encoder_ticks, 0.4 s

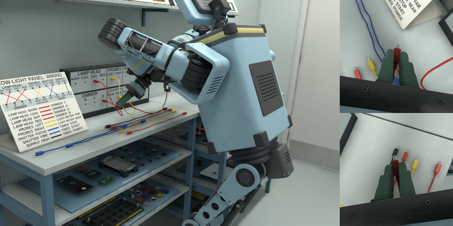R joints 137 16 -117 117 84 -96 -27, 449 -144 988, 35 -51 -79, -84 -55 -1, 11. L joints 137 21 -126 124 74 -99 -23, 448 221 970, 41 62 -67, 84 -55 0, 11. Torso joints 435. Base. Camera -549 1256 1338, 55 -79 -27, -81 -58 5
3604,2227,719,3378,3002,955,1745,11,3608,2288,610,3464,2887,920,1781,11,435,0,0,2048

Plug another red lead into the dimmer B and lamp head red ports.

3633,2193,768,3363,2952,1008,1593,0,3675,2352,586,3536,2766,1007,1621,0,435,0,0,2048
